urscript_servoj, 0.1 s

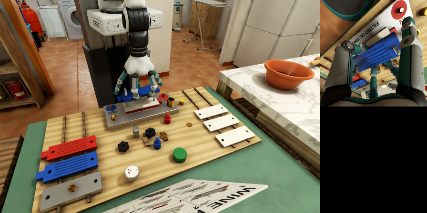R joints 15 29 130 0 20 -1, 444 -101 121, 2 -1 -100, 97 -25 3, 54, tips 0 -36 147, 95 -31 143, 21 28 146, -20 28 146, -89 -29 145. Torso joints 755. Base. Camera 914 -367 481, -61 48 -63, 60 80 3
servoj([0.2595, 0.4987, 2.2615, 0.0032, 0.3547, -0.0133])
rq_move(168)
set_thumb([0.000, -0.036, 0.147])
set_index([0.095, -0.031, 0.143])
set_middle([0.021, 0.028, 0.146])
set_ring([-0.020, 0.028, 0.146])
set_little([-0.089, -0.029, 0.145])
set_torso([0.755])
set_base([0.000, 0.000, 0.0000])

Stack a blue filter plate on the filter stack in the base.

servoj([0.2585, 0.5015, 2.2620, -0.0036, 0.3512, -0.0096])
rq_move(192)
set_thumb([0.000, -0.012, 0.136])
set_index([0.094, -0.031, 0.143])
set_middle([0.020, 0.008, 0.140])
set_ring([-0.019, 0.009, 0.140])
set_base([0.000, 0.000, -0.0001])
